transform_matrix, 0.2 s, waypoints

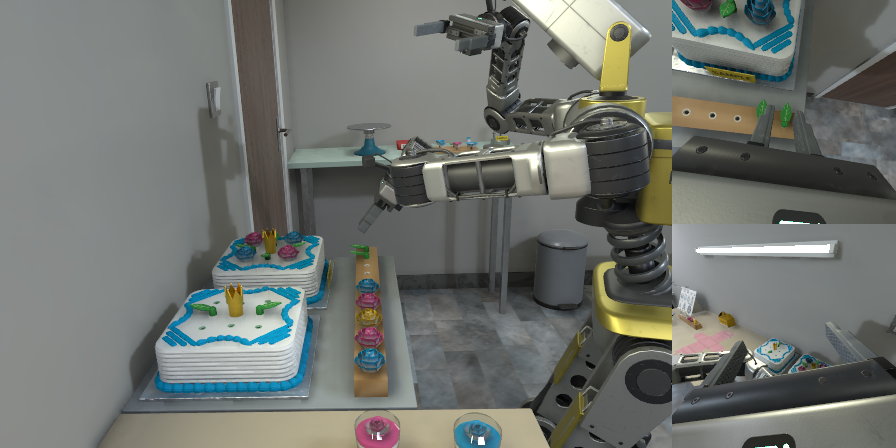R 353 -71 1360, 57 82 -9, 80 -53 27, 110. L 529 -78 953, 58 17 -80, 28 -96 0, 27. Base. Camera 114 1044 1344, 38 -87 -31, -92 -38 -5
right matrix: -0.170 0.802 0.572 0.353 0.225 -0.534 0.815 -0.071 0.960 0.267 -0.090 1.360; gripper: 0.110
left matrix: 0.764 0.282 0.580 0.529 0.223 -0.959 0.173 -0.078 0.606 -0.003 -0.796 0.953; gripper: 0.027
base: 0.000 0.000 0.000

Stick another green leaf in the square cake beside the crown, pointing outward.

right matrix: -0.170 0.803 0.571 0.353 0.225 -0.533 0.816 -0.072 0.959 0.267 -0.090 1.361
left matrix: 0.741 0.340 0.579 0.527 0.270 -0.940 0.208 -0.089 0.615 0.002 -0.789 0.929
